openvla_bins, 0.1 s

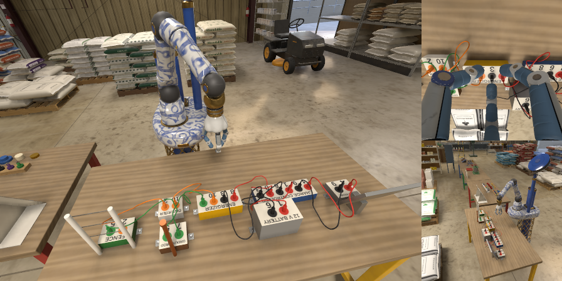R 23 23 760, 5 80 60, 94 17 -30, 28, tips 0 -22 146, 20 11 147, -19 11 147. Base. Camera 714, -6 -80 -60

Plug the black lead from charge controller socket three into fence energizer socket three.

done
